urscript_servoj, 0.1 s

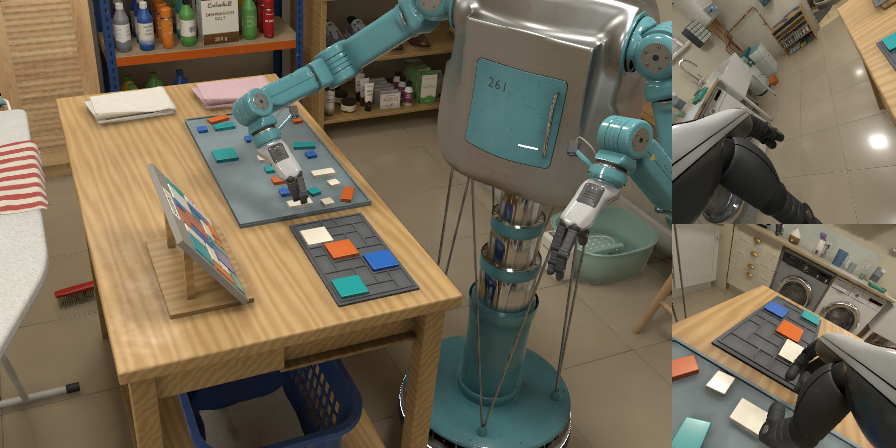R joints 15 49 -10 83 90 -83 -56, 381 -354 893, -25 15 -95, 50 86 0, 19, tips 17 23 106, 17 71 107, 6 44 74. L joints 5 28 -5 144 20 -104 26, 361 252 1006, -3 0 -100, -100 0 3, 96, tips 15 12 123, 21 -106 124, 4 -106 125. Torso joints 390. Base. Camera 1524 619 1782, -67 -51 -54, -62 78 3
servoj([0.2653, 0.8563, -0.1774, 1.4481, 1.5705, -1.4416, -0.9720]) # right
rq_move(204) # right
set_thumb([0.017, 0.023, 0.106]) # right
set_index([0.017, 0.071, 0.107]) # right
set_middle([0.006, 0.044, 0.074]) # right
servoj([0.0900, 0.4867, -0.0863, 2.5135, 0.3569, -1.8136, 0.4549]) # left
rq_move(0) # left
set_thumb([0.015, 0.012, 0.123]) # left
set_index([0.021, -0.106, 0.124]) # left
set_middle([0.004, -0.106, 0.125]) # left
set_torso([0.390])
set_base([0.000, 0.000, 0.0000])

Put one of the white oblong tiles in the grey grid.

servoj([0.1986, 0.8760, -0.1478, 1.4461, 1.5932, -1.4296, -1.0157]) # right
rq_move(205) # right
servoj([0.0905, 0.4868, -0.0872, 2.5133, 0.3559, -1.8141, 0.4549]) # left
set_base([0.000, 0.000, -0.0001])
